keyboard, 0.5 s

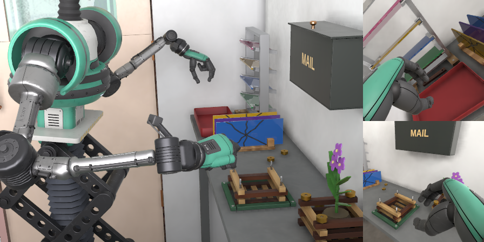R 67 429 1067, 13 71 69, 86 -43 27, 32, tips 15 23 125, 24 71 126, 6 70 125, -10 40 66, -22 39 59. L 73 427 1972, 16 99 0, -99 16 4, 32, tips 15 -23 125, 24 -70 126, 6 -70 126, -10 -40 66, -21 -39 60. Base. Camera 641, -1 29 96, 100 4 0

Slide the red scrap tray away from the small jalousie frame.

L> d1 B 61 61 0.8
